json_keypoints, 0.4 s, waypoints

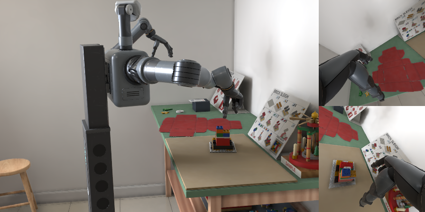R 504 -185 215, 1 1 -100, 86 52 1, 70, tips 17 -12 122, 29 104 124, 6 44 75, -13 40 67. L 363 486 447, 0 0 -100, -100 0 0, 96, tips 17 13 122, 29 -106 123, 6 -107 125, -18 -107 121. Base. Camera -284 -1769 629, 26 94 -21, 96 -27 -3
{"right": {"points": [502.6, -185.9, 334.9, 465.5, -208.2, 214.4, 542.2, -161.9, 215.5], "thumb": [16.7, -12.3, 121.9], "index": [28.9, 104.1, 124.2], "middle": [5.6, 43.5, 74.7], "ring": [-13.1, 40.3, 66.5]}, "left": {"points": [362.9, 486.3, 567.3, 304.9, 486.3, 447.3, 420.9, 486.2, 447.3], "thumb": [16.9, 12.7, 121.9], "index": [29.1, -106.0, 123.5], "middle": [5.6, -107.0, 124.6], "ring": [-18.0, -107.0, 121.0]}, "base": [0.0, 0.0, 0.000]}

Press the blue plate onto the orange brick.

{"right": {"points": [504.0, -190.2, 341.0, 466.2, -212.3, 220.5, 545.0, -168.5, 221.6], "thumb": [16.8, -12.5, 121.8], "index": [29.0, 105.4, 124.0], "middle": [5.6, 43.7, 74.1], "ring": [-13.3, 40.5, 65.9]}, "left": {"points": [363.0, 486.3, 567.2, 305.0, 486.2, 447.1, 421.0, 486.2, 447.2]}}
